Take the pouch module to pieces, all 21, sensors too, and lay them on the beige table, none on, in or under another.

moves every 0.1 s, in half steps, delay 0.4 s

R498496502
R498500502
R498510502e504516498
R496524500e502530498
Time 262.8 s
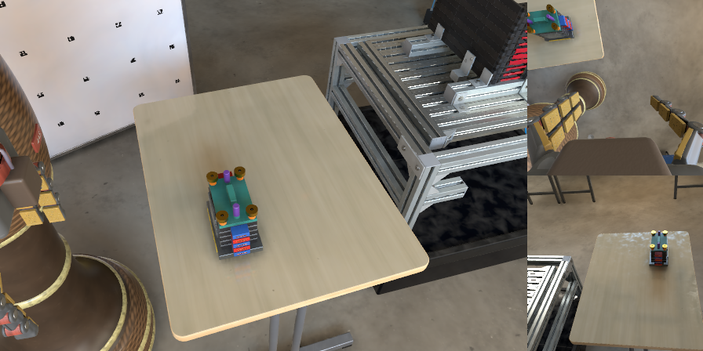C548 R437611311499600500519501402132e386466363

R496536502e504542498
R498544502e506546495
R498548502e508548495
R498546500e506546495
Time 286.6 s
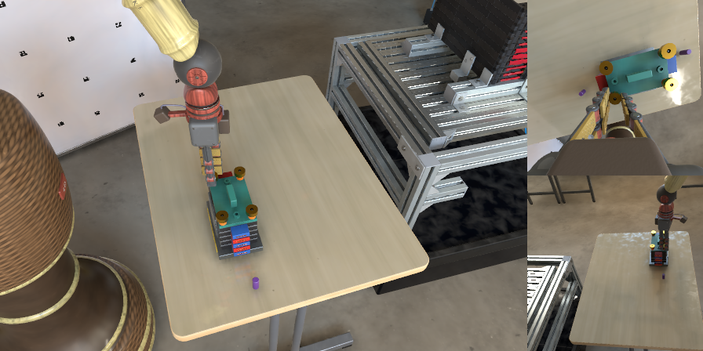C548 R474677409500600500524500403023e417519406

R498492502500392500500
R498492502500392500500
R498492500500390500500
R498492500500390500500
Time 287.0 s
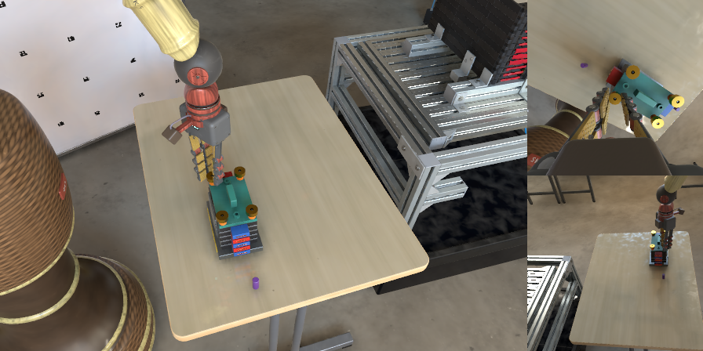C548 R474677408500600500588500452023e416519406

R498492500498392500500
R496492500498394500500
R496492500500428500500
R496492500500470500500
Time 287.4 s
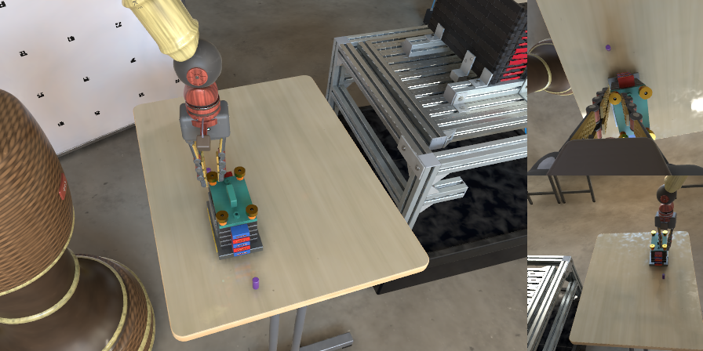C548 R474677408500600500595500531023e416519406

hold
hold
R498496500500500500500
hold
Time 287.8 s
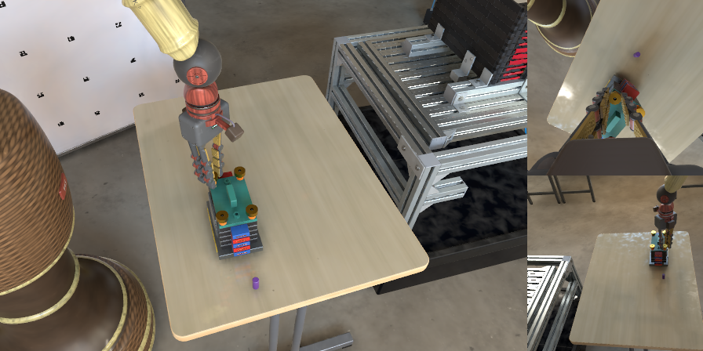C548 R474677409500600500559500581023e416518406

hold
hold
R498498500500500500500
hold
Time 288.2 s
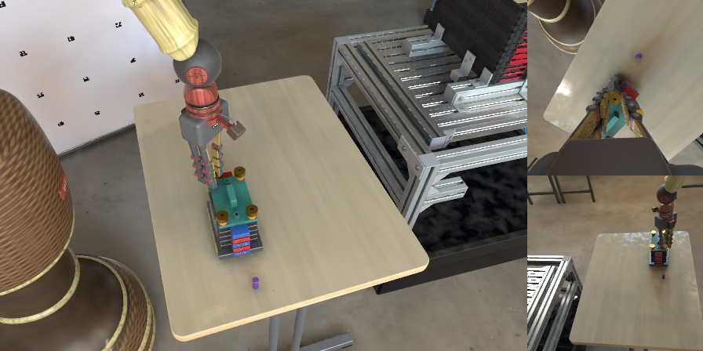C548 R474677409501600500557500582023e416519406

hold
hold
R498498500500500500510
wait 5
R498496498500506500500
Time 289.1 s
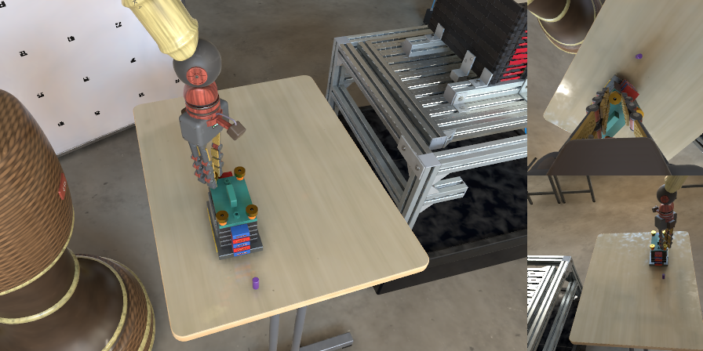C548 R474677409501600500557500582024e417519406

R498494498500544500500
R498492498502584500500
R498492500502604500500
R498496498502610500500
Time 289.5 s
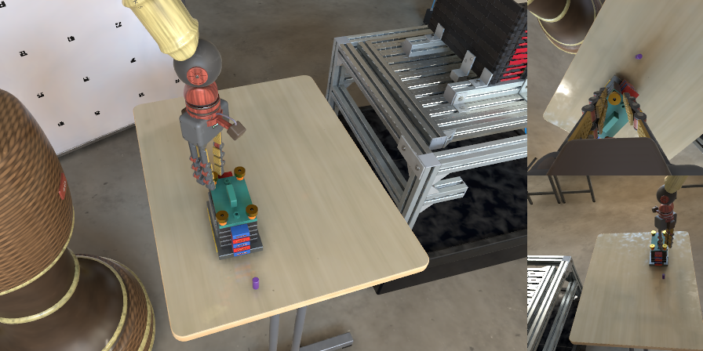C548 R474677409500600499559500581033e417519406

R498498498500610500500
R498498498500608500500
R498498500500608500500
R498498500502610500500
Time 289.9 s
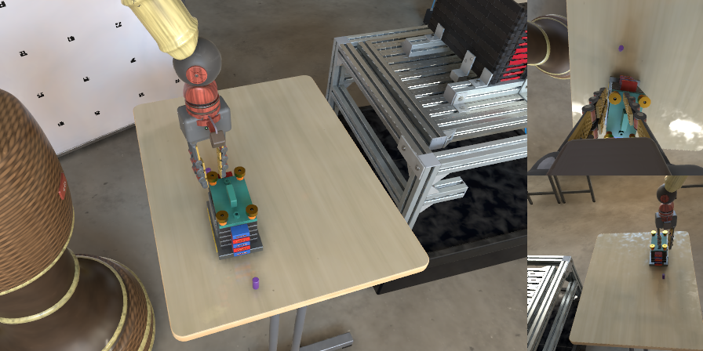C548 R474676409500600500597500522033e416518406

R498498498502610500500
R498496498502608500500
R498496498500608500500
R498498500500608500500
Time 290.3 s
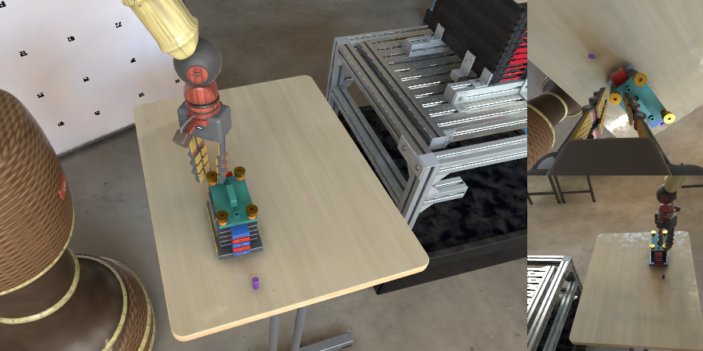C548 R474676409500600500583500444033e416519406

R498498500502608500500
R498498498502610500500
R498498498500610500500
R498498498500608500500
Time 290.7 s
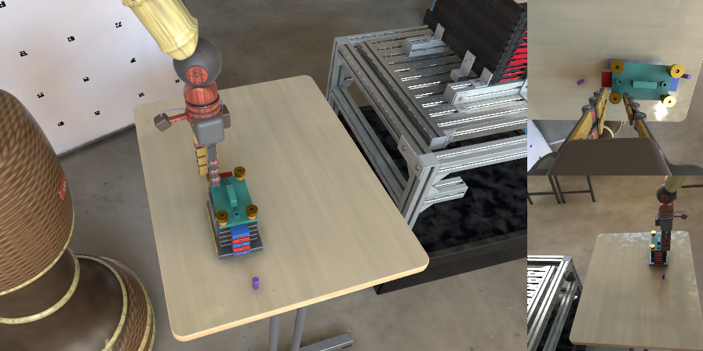C548 R474676409500600500516499401033e416519406

R498496500502608500500
R498496500502608500500
R498498498500610500500
R498498498500610500500
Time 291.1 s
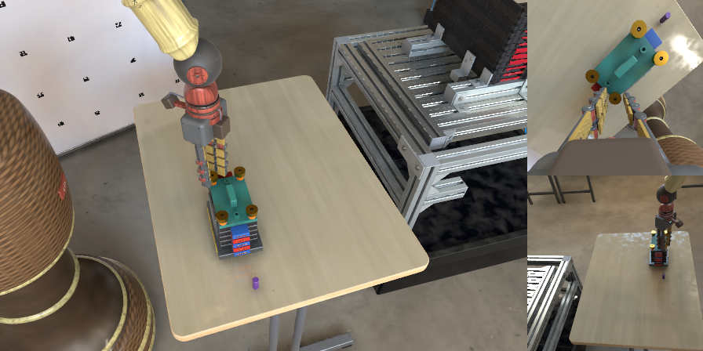C548 R474676409500600499438500421033e416519406

R498498500500608498500
R498496500500608498500
R498496498502608500500
R500498498502604500500
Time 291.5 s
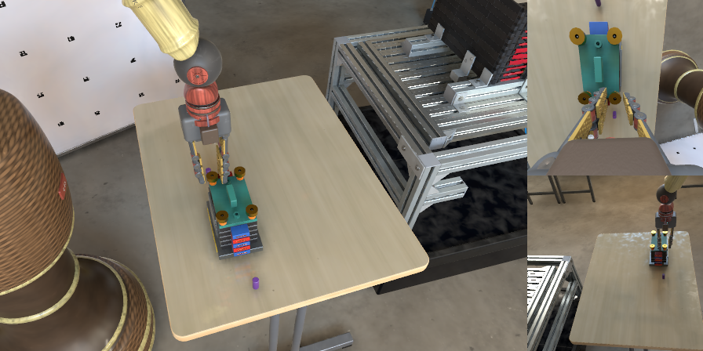C548 R474677409500600500400500492033e416519406

R498498498500568500500
R498498500500526500500
hold
hold
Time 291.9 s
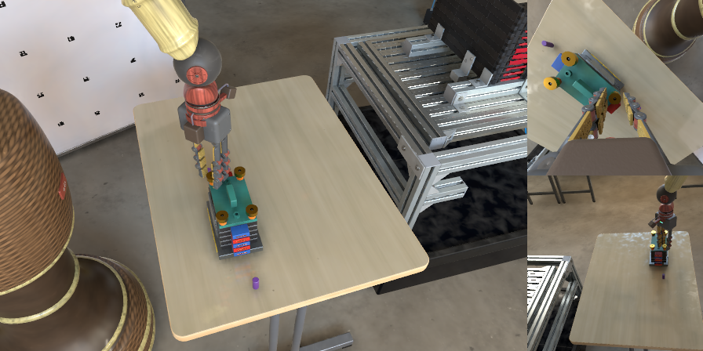C548 R474676409500600500425500566033e416519406

R498496498500498500486
hold
hold
hold
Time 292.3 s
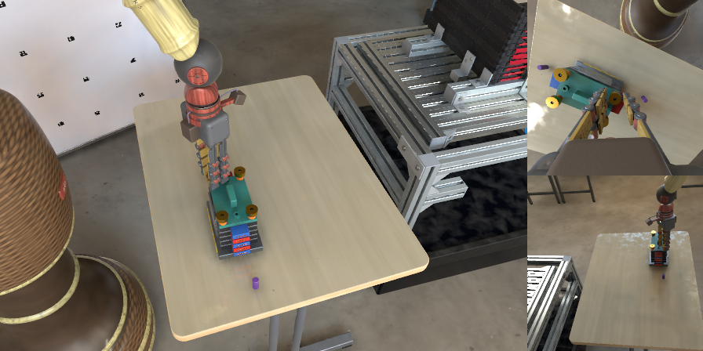C548 R474677409500600500433500574033e416519406

hold
hold
hold
R498498500500500498494
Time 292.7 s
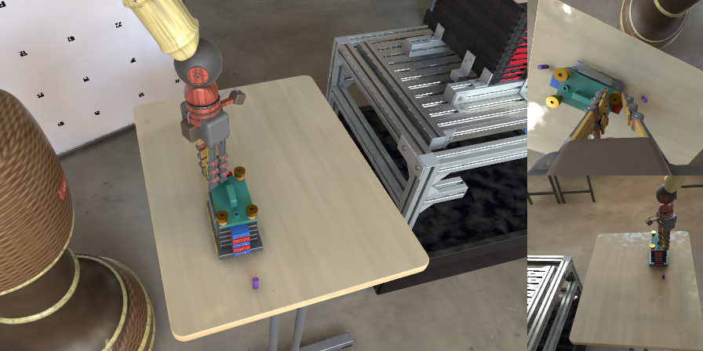C548 R474676409500600500432500574024e416519406

R498498500500496498500
R500496500500460500500
R500496500500416500500
R500496500500396500500
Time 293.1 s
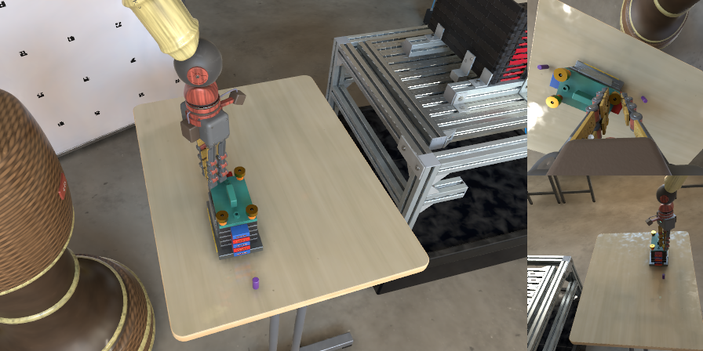C548 R474676409500600500432500574023e416519406

R500496500500392500500
R498496500500390500500
R498496500500390500500
R498496500500392500500
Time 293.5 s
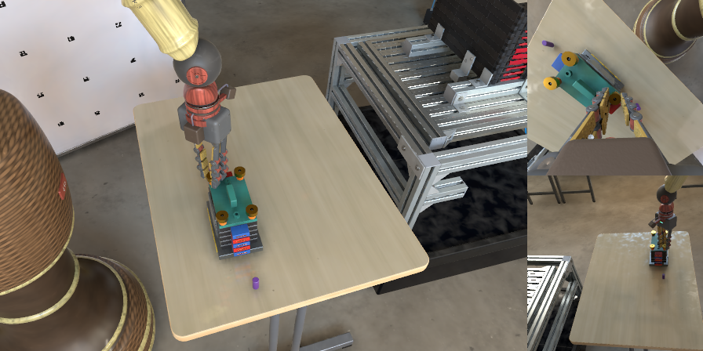C548 R474676409500600500405500531023e416519406

R498496500498392500500
R498496500498390500500
R498496500500390500500
R498496500500392500500
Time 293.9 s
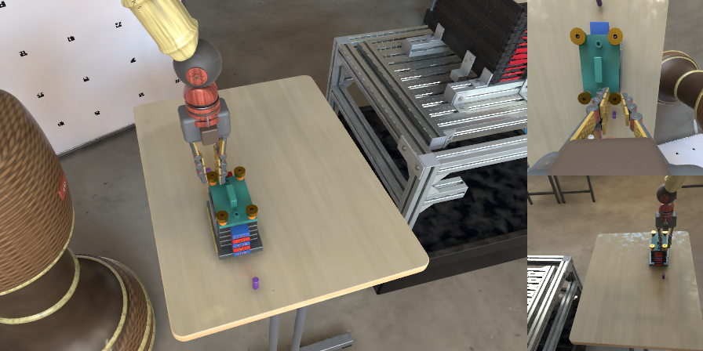C548 R474676408500600500412500452023e416519406

R498494500500392500500
R498494500498390500500
R498494500498390500500
R498494500498392500500
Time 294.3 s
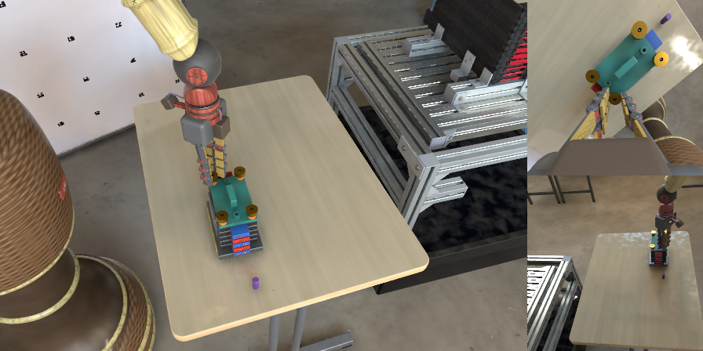C548 R474676409500600500475500403023e416519406

R498494500498392500500
R496494500498390500500
R496494500500390500500
R498494500500392500500
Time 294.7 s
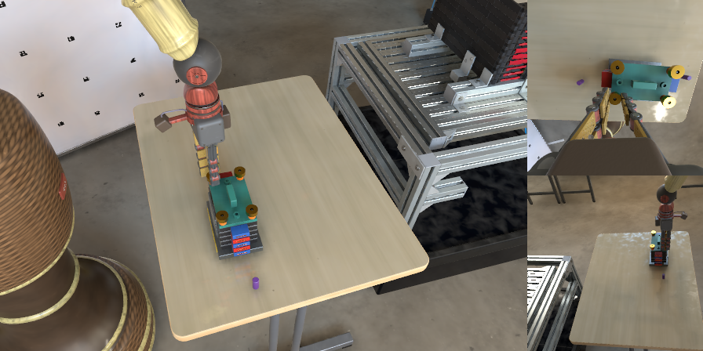C548 R474676409500600500554500416023e416519406

R498494500498392500500
R498494500498390500500
R498494498498390500500
R498494498498392500500
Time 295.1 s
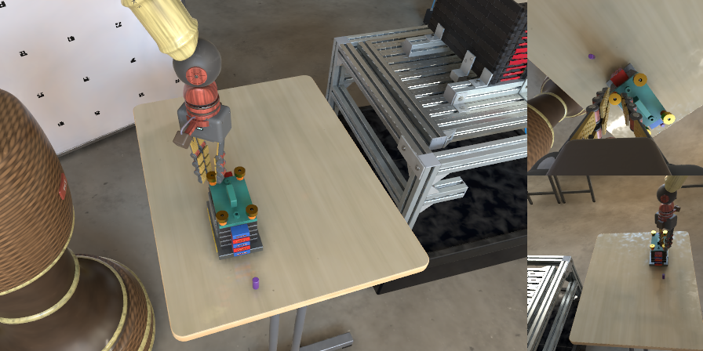C548 R474676409501600500598500482023e416518406

R498492498498396500500
R498492498500432500500
R498494498500474500500
hold
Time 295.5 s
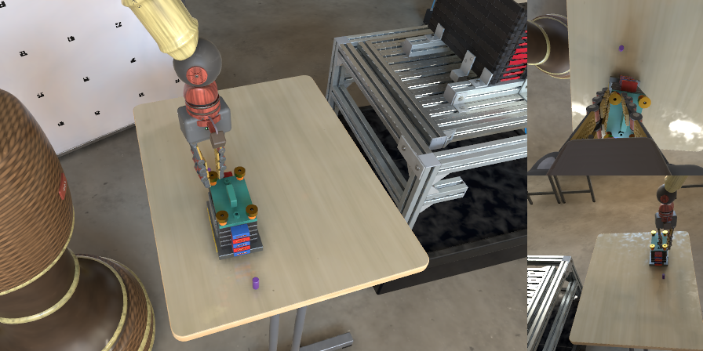C548 R474676409500600500580500560023e416518406

hold
R498496498
hold
hold
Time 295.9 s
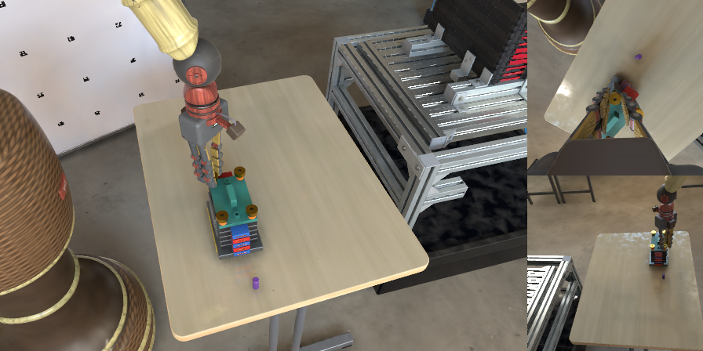C548 R474676409500600500558500581023e416518406

hold
hold
hold
hold
hold
R498498498500500500510
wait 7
R500496500500508500500
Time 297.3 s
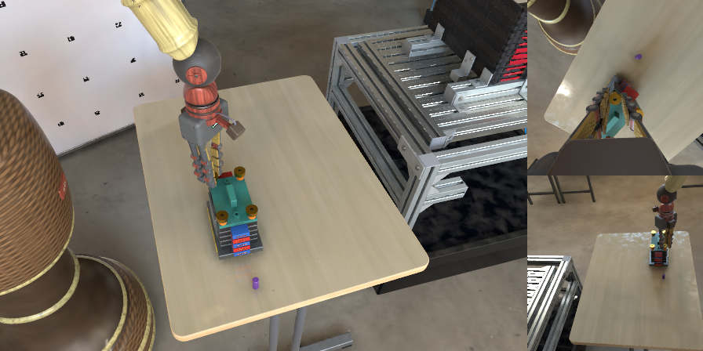C548 R474676409500600500558500581023e416519406

R500494500500546500500
R498492500500586500500
R498494498500604500500
R498496498502608500500
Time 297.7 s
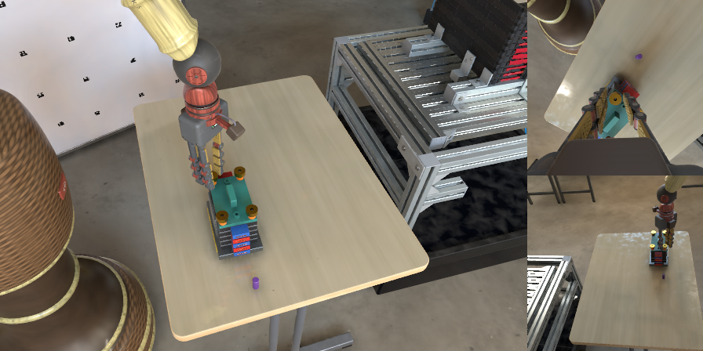C548 R474676409500600500560500580033e416519406

R498498498502610500500
R498498498500610500500
R498498500500608500500
R498498500500608500500
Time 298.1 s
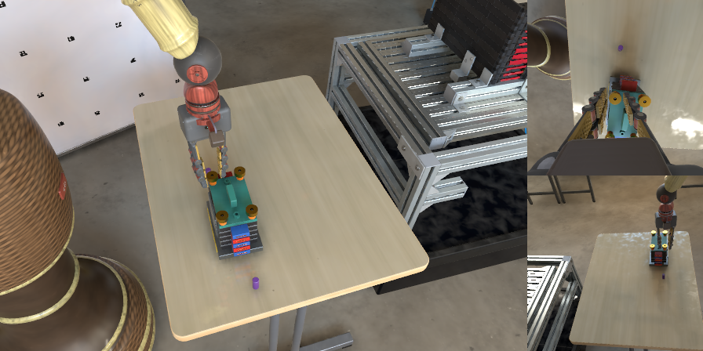C548 R474676409500600500598500521033e416518406

R498498498500608500500
R498496498502610500500
R498496498502610498500
R498498498500608500500
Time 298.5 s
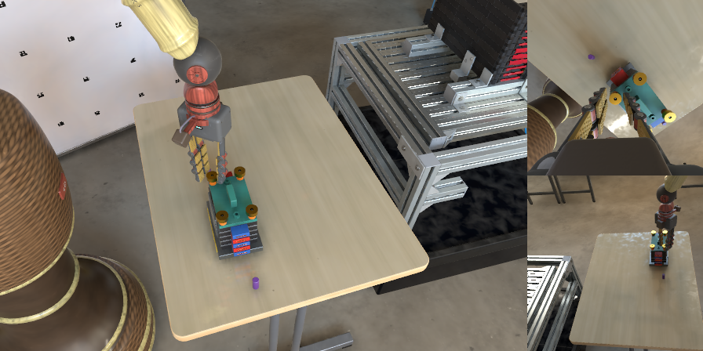C548 R474676409500600500582500442033e416518406

R498498500500608500500
R500498500502608500500
R498498500502608500500
R498496498500610500500
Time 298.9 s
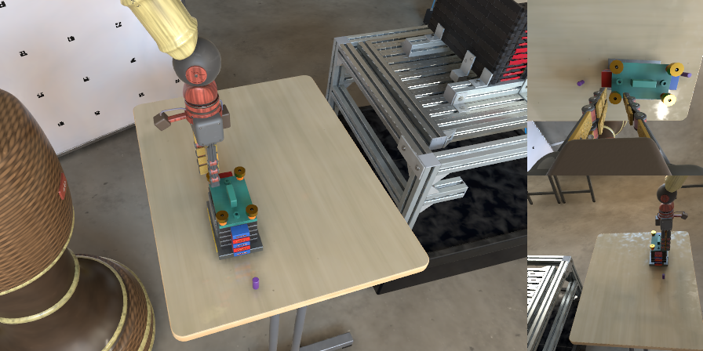C548 R473676409500600500514500401033e416518406

R498496498500610500500
R498498498502608500500
R498498498502608498500
R500498500500610498500
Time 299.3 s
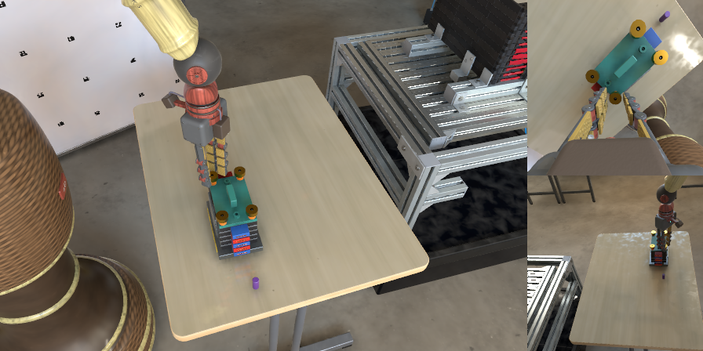C548 R474676409500600500437500423033e416519406

R498496500500610500500
R498496500502608500500
R498498498502608500500
R498498498500602500500
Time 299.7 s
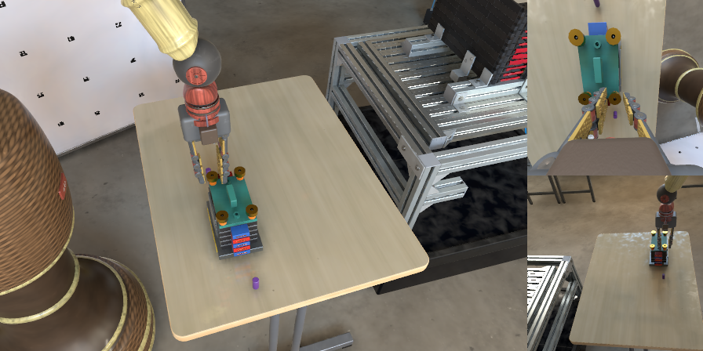C548 R474676409500600500400500494033e416519406

R500498500500564500500
R500496500
hold
hold
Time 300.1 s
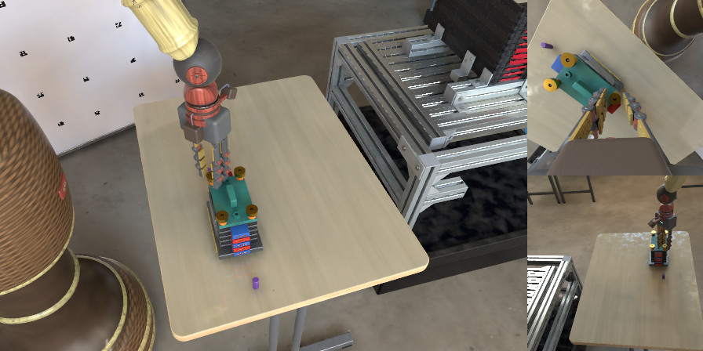C548 R474676409500600500426500567033e416519406

R498498498500500500486
hold
hold
R498496500
hold
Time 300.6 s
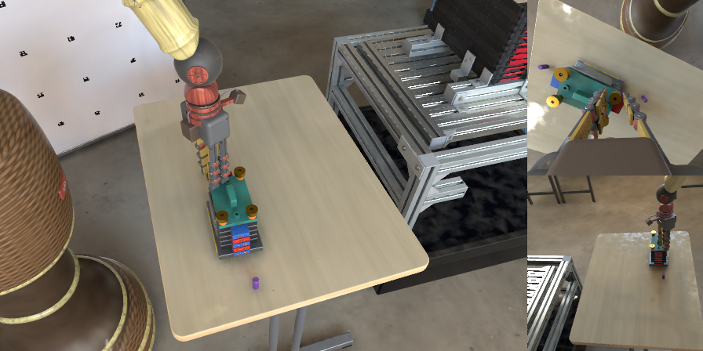C548 R474676409500600500433500574033e416519406

hold
hold
hold
R498496498500492498494
R498496498500454498500
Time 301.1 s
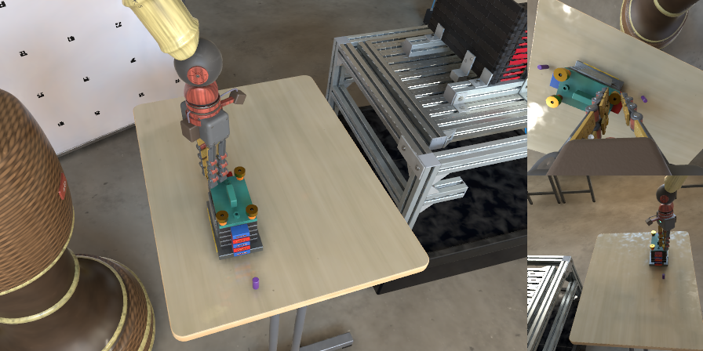C548 R474676409500600500433500574024e416519406

R498496498500414500500
R500496498498396500500
R500496498498392500500
R500496498500390500500
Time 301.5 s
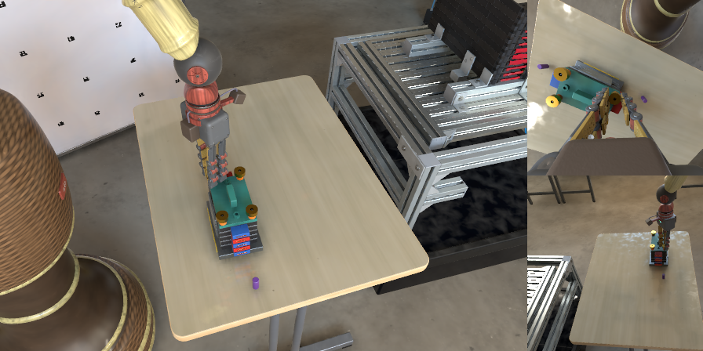C548 R474676409500600500428500569023e416519406

R500496500500390500500
R500496500500392500500
R500496500498392500500
R500494500498392500500
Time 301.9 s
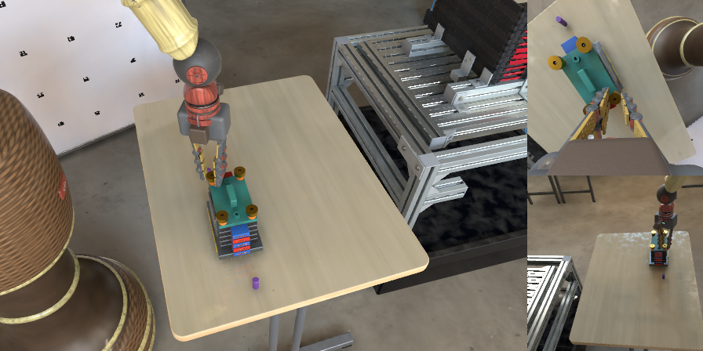C548 R474676409500600500400500499023e416519406

R500494500500390500500
R500494500500390500500
R498494500500392500500
R498494502500392500500
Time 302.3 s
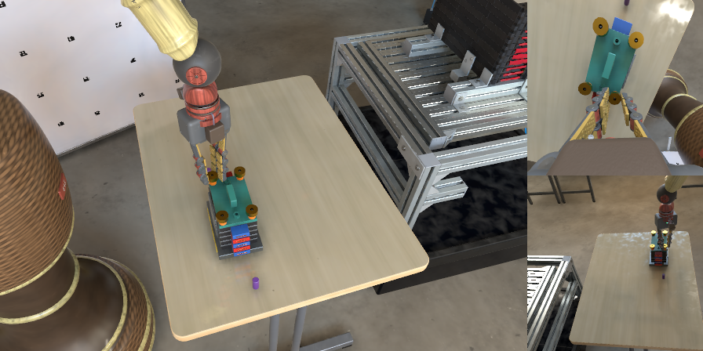C548 R474676409500600500425500434023e416519406

R498494502498390500500
R498494502498390500500
R498494502500390500500
R498494500500392500500
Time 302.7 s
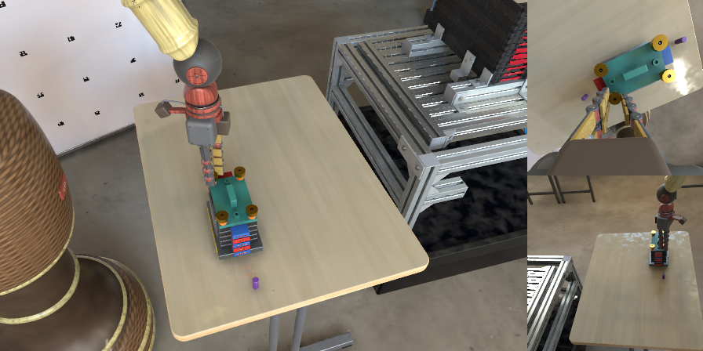C548 R474676408500600500508500400023e416519406

R498494500500392500500
R496494500500390500500
R496494500500390500500
R496492500498392500500
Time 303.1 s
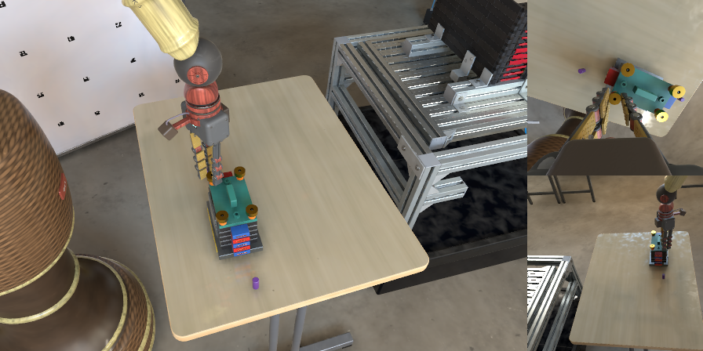C548 R474676408500600500579500438023e416519406

R496492500498392500500
R496492500500390500500
R496492500500398500500
R496492498500436500500
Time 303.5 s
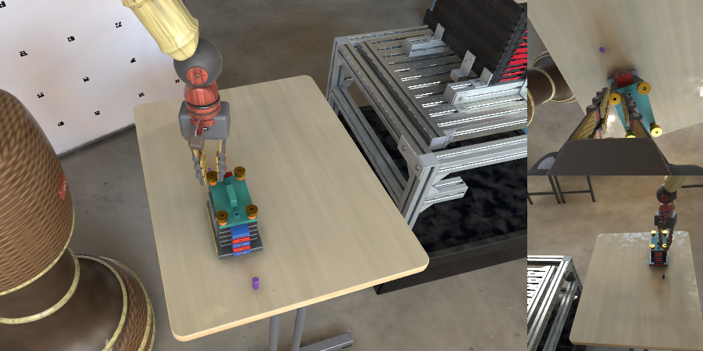C548 R474676409500600500599500515023e416518406

hold
hold
hold
R498496498500500500500
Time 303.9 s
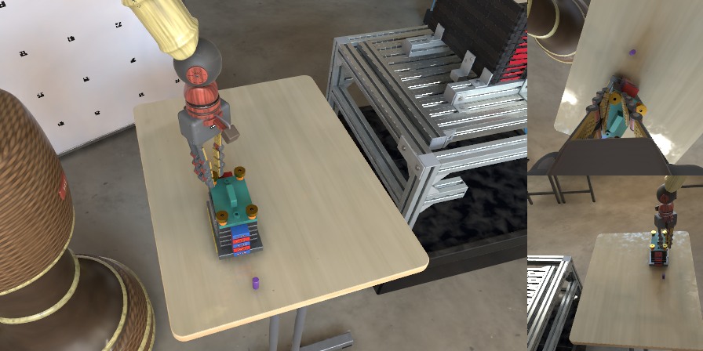C548 R474676409500600500562500579023e416518406

hold
hold
hold
R498498498500500500500
hold
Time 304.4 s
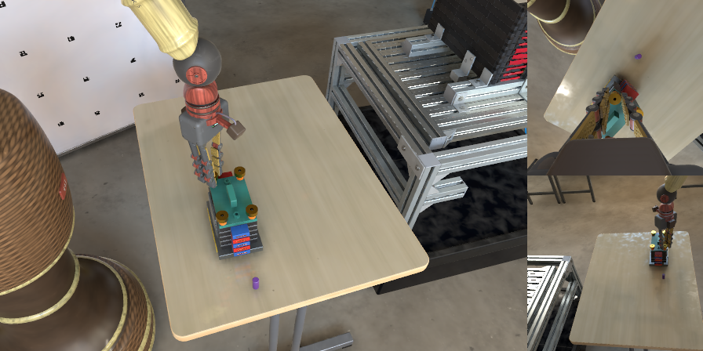C548 R474676409500600500558500581023e416518406

hold
hold
R498498498500500500510
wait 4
R500496500
R500496500500510500500
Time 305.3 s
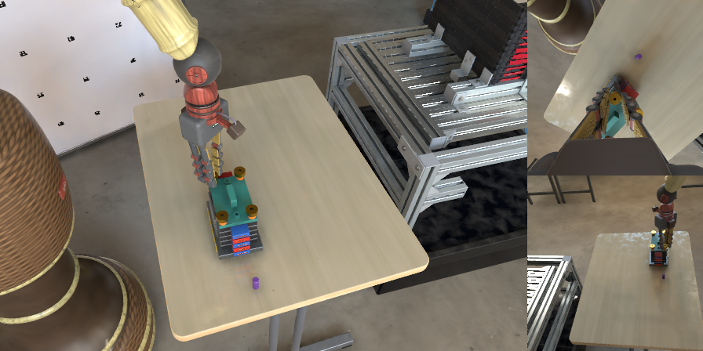C548 R474676409500600500558500582024e416519406

R498494500500548500500
R496494498500586500500
R496494498500604500500
R498496498502608500500
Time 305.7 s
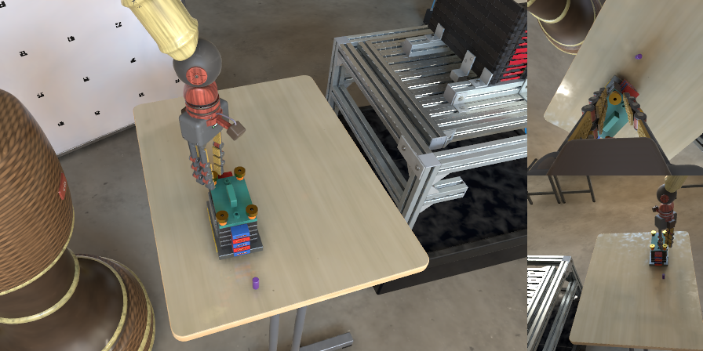C548 R474676409500600500559500581033e416519406

R500496500502608500500
R500498498500610500500
R498498498500610500500
R498498500500608500500
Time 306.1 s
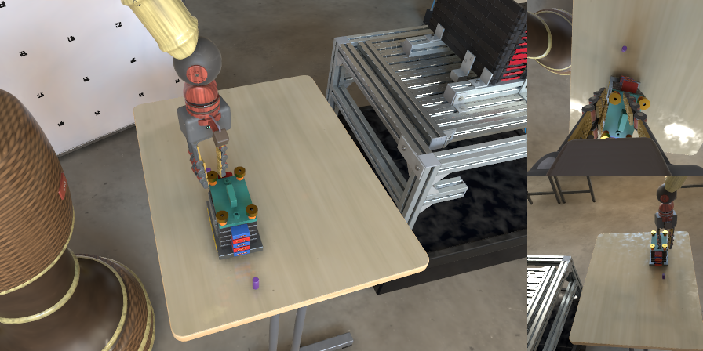C548 R474676409500600500595500530033e416518406

R498496500502608500500
R498496498502608500500
R498498498500610500500
R498498498500610500500
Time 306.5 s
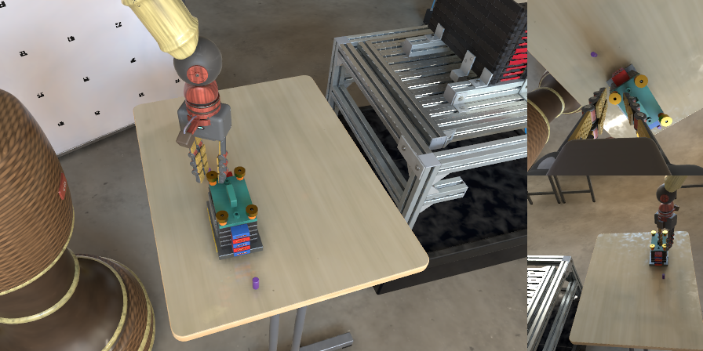C548 R474676409500600500587500451033e416518406

R498498500500608500500
R498496500502608500500
R498496498502608498500
R498498498500610500500
